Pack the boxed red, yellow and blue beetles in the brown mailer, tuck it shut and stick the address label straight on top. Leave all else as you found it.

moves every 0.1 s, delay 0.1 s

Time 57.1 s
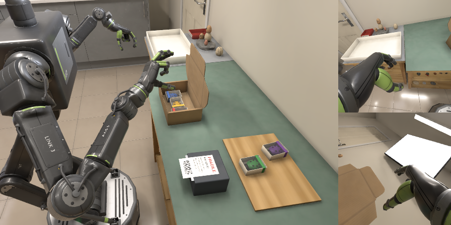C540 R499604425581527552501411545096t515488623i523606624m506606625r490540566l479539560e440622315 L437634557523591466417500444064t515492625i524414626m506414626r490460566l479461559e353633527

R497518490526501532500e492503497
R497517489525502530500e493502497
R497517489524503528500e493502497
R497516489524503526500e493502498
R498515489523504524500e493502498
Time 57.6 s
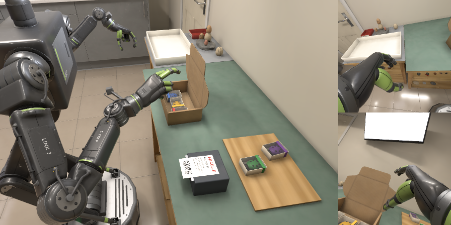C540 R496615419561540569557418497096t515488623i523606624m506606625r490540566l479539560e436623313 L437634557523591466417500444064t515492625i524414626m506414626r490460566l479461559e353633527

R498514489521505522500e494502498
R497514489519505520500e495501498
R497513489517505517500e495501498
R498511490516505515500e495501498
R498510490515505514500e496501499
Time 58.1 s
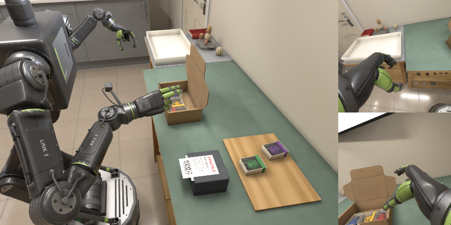C540 R495622415554535576578446469096t515488623i523606624m506606625r490540566l479539560e433624312 L437634557523591466417500444064t515492625i524414626m506414626r490460566l479461559e353633527

R498509491513505512500e496500499
R498508492510504510500e497500499
R498506494509504508500e497501498
R499506494507503506500e498501499
R499504496505502504500e498500499
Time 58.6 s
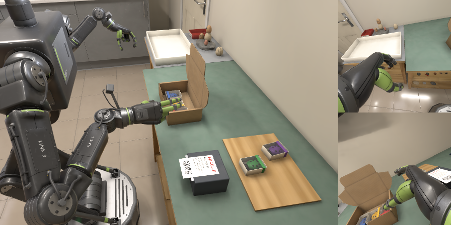C540 R494626411554529579584470454096t515488623i523606624m506606625r490540566l479539560e431624311 L437634557523591466417500444064t515492625i524414626m506414626r490460566l479461559e353633527

R500502497503502503500e499500500
R500500498
R500500499
hold
hold
hold
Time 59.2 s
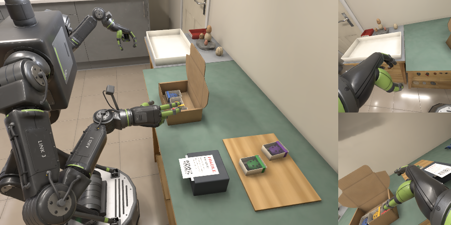C540 R494627410555528579584475451096t515488623i523606624m506606625r490540566l479539560e431624311 L437634557523591466417500444064t515492625i524414626m506414626r490460566l479461559e353633526

hold
R500499499
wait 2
R503501504501500499500t500504501i500494501m500495500 L504499496501501499500t500497500i500504500m500505500
R506504510501499498500t500512501i500485501m500488500 L510499491501501498500t500490500i500511500m500512500
R509509519t500512501i500486501m500488500 L517500485502502496500t500490500i500511500m500512500
R511514526t500512500i501489500m500488500 L523500479503503495500t500490500i500512500m500513500
R511519529t500512500i501489500m500488500e510524530 L530499473505503494500t500490500i500506500m500506500
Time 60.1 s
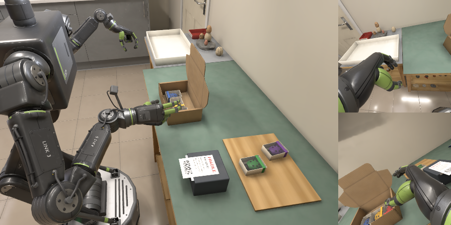C540 R497631418554527580583474452074t515501624i523589626m506592625r490540566l479539560e433631319 L444635551526591468416506447040t515482625i524426626m506428626r490460566l479461559e355635525

R510521527500501501500t500513500i500490500m500488500e509520528 L534497469506503492500t500495500i500506500m500505500
R507521518500501502500t500513500i500489500m500488500 L534495467506503492500t500496500i500504500
R504518509500500502500t500511500i500488500m500488500 L533493466507503492500t500497499i500503499m500503499
R501512502t500510500i500487500m500488500 L532490465508503492500t501491498i500505499m500505498r500500498l500499499
R500506500t500509500i500488500m500488500 L531488464508503492500t500499500i501500500m501500500r500500501l500500501
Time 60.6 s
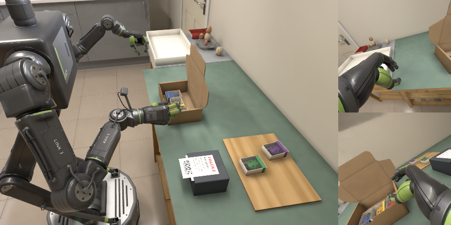C540 R500641427554528579584475451036t515520624i524570626m506572625r490540566l479539560e435638328 L463632535537590478415523453024t515472624i524434625m506434625r490460565l479461559e363639524

R499503499t500510500i500493500m500493500 L530485465508503493500i500499501m500498501r500500501l500500501
Rt500508500i500496500m500494500 L529483466509503494500
Rt500504500 L528480466509502496500
R500499499t500503499i499497499m500498499 L527478466509502496500
Rt500501500i500500499m500499500 L527476466508502497500
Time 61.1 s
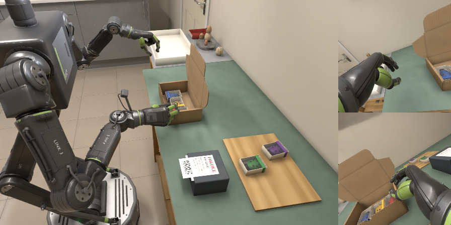C540 R500642427554528579584476451017t515530624i524562626m506563625r490540566l479539560e434638329 L479623517544589491415538463026t515474625i524433626m506433626r490460566l478461560e382640527

Rt500501500 L526475466508502498500
L525474468507502499500
L525473468506502500500
L524472468506502502500
L524472468505502502500
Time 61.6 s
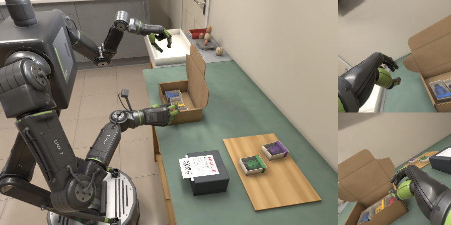C540 R501642427554528579584476451016t515531624i524562625m506562626r490540566l479539560e434638329 L494610501544590501414542471026t515474625i524433626m506433626r490460566l478461560e412634525

L525472469505502503500
L525472469504502503500
L525471469503502504500
L525472470502502504500
L525473471502502505500
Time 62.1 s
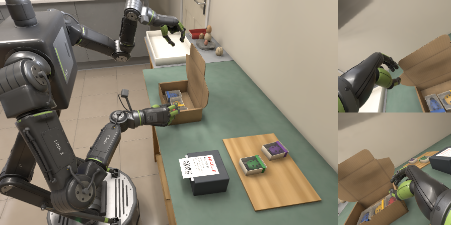C540 R501642426554528579584476451016t515531624i524562625m506562626r490540566l479539560e434638329 L510594483536593506410537477026t515474625i524433626m506433626r490460566l478461560e440620514

L525476473502503505500
L522484477501502504500
L518494483500502502500e513483489
L513503491500501501500e504492500
L508507497e500496505
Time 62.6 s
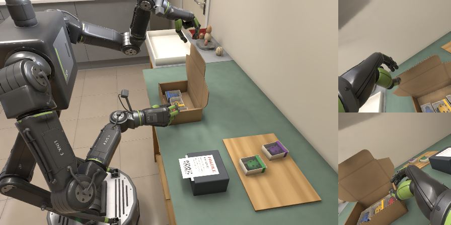C540 R501642426554528579584476451016t515531624i524562625m506562626r490540566l479539560e434638328 L520590474530595507407531480026t515474625i524433626m506433626r490460566l478461560e450608506

L504507500
L501505501
hold
hold
hold
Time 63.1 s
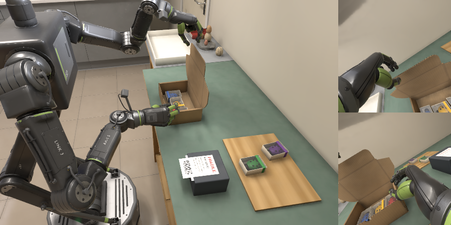C540 R501642426554528579584476451016t515531624i524562625m506562626r490540566l479539560e434638328 L521592474531595507407531480026t515474625i524433626m506433626r490460566l478461560e450609507

hold
hold
R498499501 L498500502
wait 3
R499502500 L499501500
R500505499 L500504501
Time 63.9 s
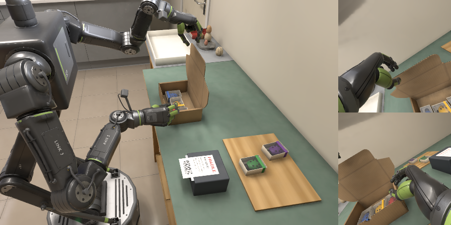C540 R500642427554528579584476451016t515531624i524562625m506562626r490540566l479539560e434639329 L521593474531595507407531480026t515474625i524433626m506433626r490460566l478461560e449609507

R500510498 L501509501
R501513497 L502513501
R500512498 L503515501
R500510499 L504515502t500494500i500507500m500506500
R499507500 L503511501
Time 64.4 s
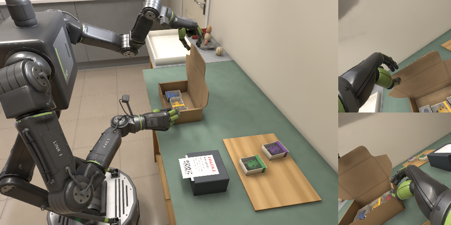C540 R501648425554528579584476451016t515531624i524562625m506562626r490540566l479539560e432640328 L522599475531595507407531480026t515473625i524433626m506433626r490460566l478461560e447614508

R499504500e502499500 L501507501t500494500i500507500m500506500
Rt498499500 L500503500t500495500i500507500m500506500
Rt496498500 Lt500495500i500507500m500506500
Lt500495499i500508499m500506499
Rt495498501 Lt500495500m500506500
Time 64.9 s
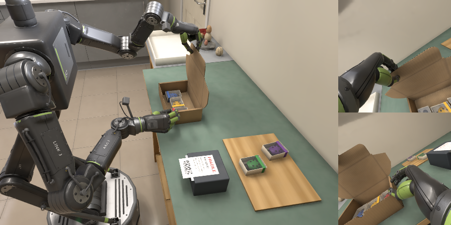C540 R501649425554527579584476451015t518532624i524562625m506562626r490540566l479539560e432639328 L523602475531595507407531480005t515464625i524445626m506444626r490460566l478461560e446615508

R499501501t494498501 Lt500495500i500503499m500505500
Lt501489496i498507497m500504497r500500499l501500499
Rt493498500 L498500500500500499500t503476489i496513494m499509493r500500497l501500497
R500502500 L497500500501500496500t504467482i495518491m499514490
Rt493497500 L493501500502500491500t504469483r500500497l501500497
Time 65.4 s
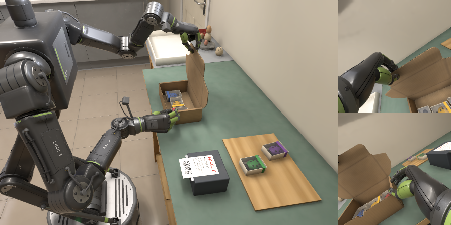C540 R501649425554527579584476451015t517532625i524562625m506562626r490540566l479539560e432639328 L523603475532595507408532480000t515460624i523448625m506447624r490460564l479461558e445616508

Rt492497500 L490502499502500487500t505469484i496519492m500515492r500500497
L488504499503500484500r500500497l501500497
L488506499503500482500i496519491r500500497
Rt491496499 L488509498504500481500
L488513498504500482500t504469484i495519491r500499497l500499498
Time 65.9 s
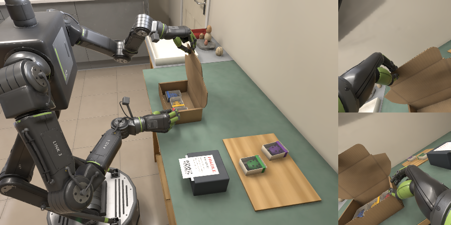C540 R501649426554527579584476451015t517533624i524562625m506562626r490540566l479539560e432639329 L518604474559580513422560483000t516460624i526448626m507448625r490460560l480461554e435626513

L489516497504501482500
Rt491495500 L491520497504501482500
L492523498504500482500r500499499l500499499e465521508
Rt491495501 L494525498504500482500
Rt490495501 L496525499504500483500
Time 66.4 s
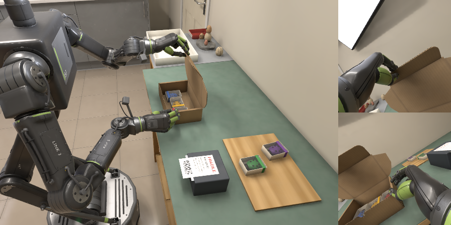C540 R501649426555527579584476451015t516532624i524562625m506562626r490540566l479539560e432639329 L513608473583553518449585488000t516459623i524447626m508447625r490459557l479459552e418637517

L496525499504500483500r499499499l500499499
Rt490494500 L497524499504500483500
L498523499503500483500e481510497
L500522499503500483500t504468483i495518491m497514492r500499499
L501521499504501485500
